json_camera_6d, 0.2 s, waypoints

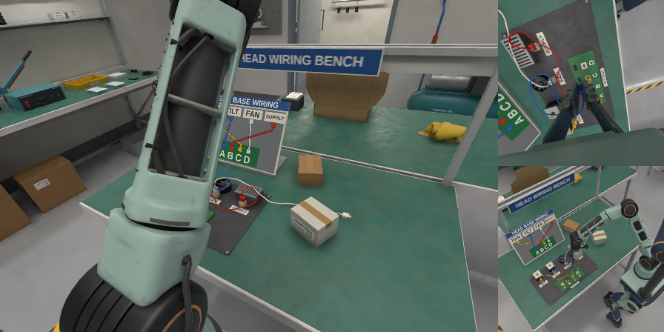R -190 43 760, 1 80 60, -55 51 -67, 11. Base. Camera 1408, -8 -82 -56
{"arm": {"position": [-0.190, 0.043, 0.760], "rotation": [0.836, 0.320, -0.446, -0.549, 0.506, -0.665], "gripper": 0.011}, "base": [0.000, 0.000, 0.000]}

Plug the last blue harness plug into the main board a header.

{"arm": {"position": [-0.243, 0.032, 0.779], "rotation": [0.833, 0.482, -0.272, -0.520, 0.511, -0.685], "gripper": 0.000}, "base": [0.000, 0.000, 0.000]}
